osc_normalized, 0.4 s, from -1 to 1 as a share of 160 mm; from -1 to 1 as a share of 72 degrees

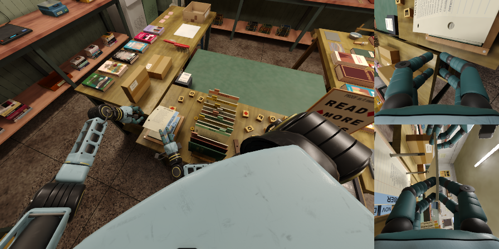R 438 -79 135, 99 -10 12, -13 -1 99, 0, tips 18 -5 130, 19 8 131, -19 8 130, -19 -6 131. L 596 3 149, 27 -54 -80, -63 52 -57, 11, tips 19 13 131, 19 -14 131, -19 -14 131, -19 14 131. Base. Head -30 60. Camera 111 -33 739, 43 -25 -87, -50 -87 0

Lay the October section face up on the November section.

[-0.008, -0.015, -0.066, -0.007, 0.063, -0.006, 1.00, 0.000, 0.000, 0.000, 0.000, 0.000, 0.000, 0.000, 0.000, 0.000, 0.000, 0.000, 0.000, 0.000, -0.001, 0.000, 0.000, 0.000, 0.000, 0.80, 0.000, 0.000, 0.000, 0.000, 0.000, 0.000, 0.000, 0.000, 0.000, 0.000, 0.000, 0.000, 0.000, 0.000, 0.000, 0.000, 0.000]
